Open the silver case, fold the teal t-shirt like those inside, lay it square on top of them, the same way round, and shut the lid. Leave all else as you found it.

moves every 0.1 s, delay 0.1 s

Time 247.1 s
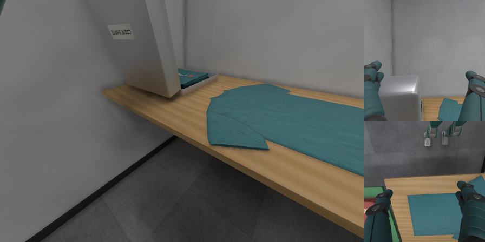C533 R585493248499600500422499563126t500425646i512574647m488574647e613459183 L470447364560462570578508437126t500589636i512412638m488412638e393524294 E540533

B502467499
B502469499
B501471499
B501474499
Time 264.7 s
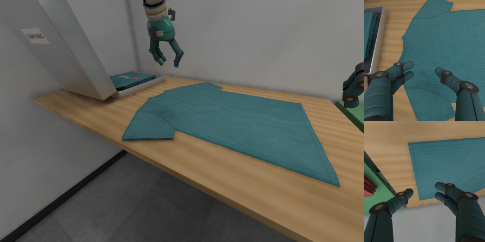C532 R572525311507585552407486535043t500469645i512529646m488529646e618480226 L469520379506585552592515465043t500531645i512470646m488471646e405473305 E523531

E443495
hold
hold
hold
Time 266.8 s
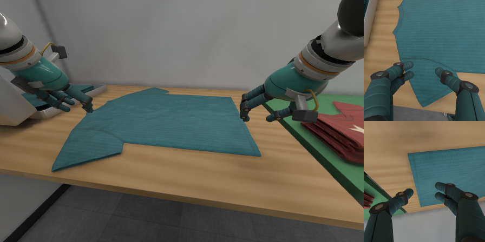C530 R548543325495585553402487511043t500469645i512529646m488529646e614491254 L427542329495585552599513489043t500531645i512470646m488471646e370475257 E508530

R500516499499501500500 L496519472
R499515499 L496518473
R499513499 L496516474
R500512499 L496514476499501499500
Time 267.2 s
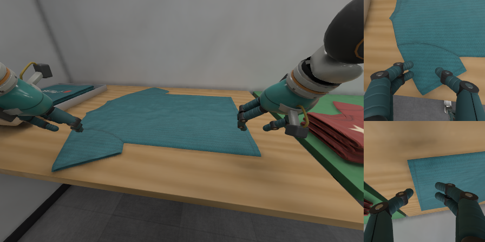C530 R548549324495585552402487512043t500469645i512529646m488529646e613494254 L425549317495585552598513488043t500531645i512470646m488471646e366476251 E508530

R500511498500500499500 L496512480
R500509499 L497511484
R500505500 L499507490
hold
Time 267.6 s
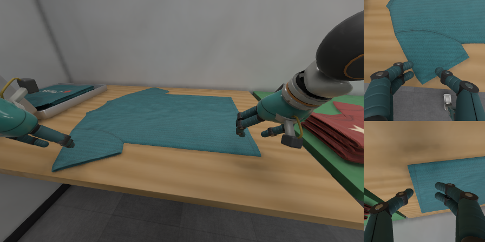C530 R548553324496585552402488512043t500469645i512529646m488529646e613496254 L424554310496585552598512487043t500531645i512470646m488471646e365476248 E508530

L500500500
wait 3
R499500499 L500499500
R499501499 L500499499
hold
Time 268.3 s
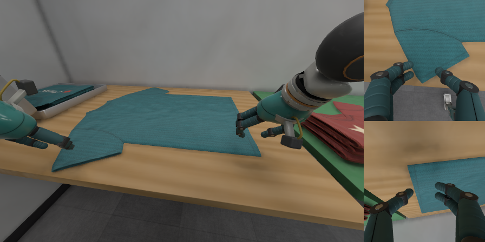C530 R547553324496585552402488512043t500469645i512529646m488529646e612496254 L424553310496586552598512487043t500531645i512470646m488471646e364476247 E508530

hold
hold
R500503500 L501504500
R499507499 L502508500
R499511499 L502511500
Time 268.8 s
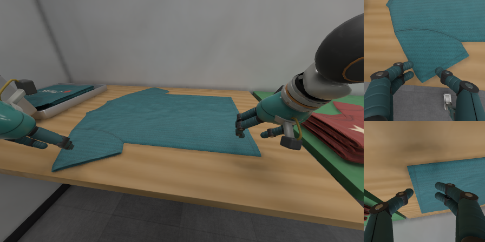C530 R547554323496585552402488512043t500469645i512529646m488529646e612497253 L424554310496586552598512487043t500531645i512470646m488471646e365477248 E508530

R498512499 L503511500e504506506
R498513499499500500500 L504512500e504508506
R499512499 L504512500
R499510499 L502512500499500500500
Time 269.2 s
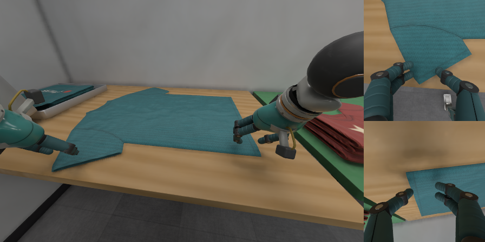C530 R547559323496586551402488513043t500469645i512529646m488529646e611500253 L426559310496586552598512487043t500531645i512470646m488471646e366481250 E508530

R499509499 L502509500
hold
R500502500
L500500500
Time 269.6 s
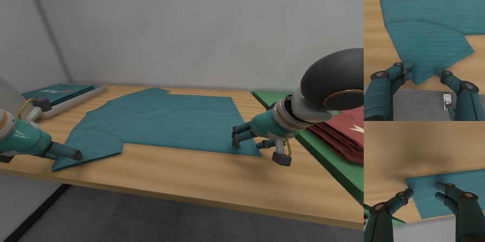C530 R546562323496586551402488513043t500469645i512529646m488529646e611501253 L426562310496586551598512487043t500531645i512470646m488471646e366483250 E508530

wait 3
R500501500 L500501500
R500502500 L500502500
R500503500 L500503500
R500503500 L500503500
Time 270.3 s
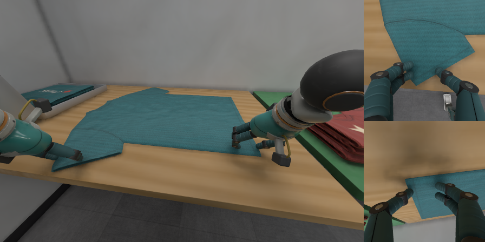C530 R546563323496586551402488513043t500469645i512529646m488529646e611502253 L426563310496586551598512487043t500531645i512470646m488471646e366483250 E508530

R500504500 L500503500
R500504500 L500503500
R500503500 L500503500
R500503500 L500503500
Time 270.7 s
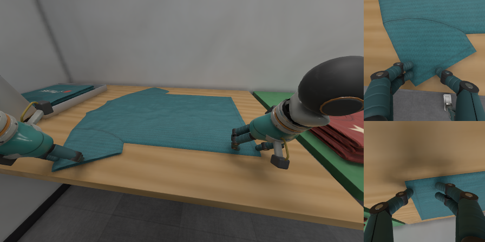C530 R546565323496586551402488513043t500469645i512529646m488529646e610503253 L426564310496586551598512487043t500531645i512470646m488471646e367484250 E508530

R500504500 L500503500
R500504500 L500503500
R500503500 L500503500
R500504500t500500501 L500504500
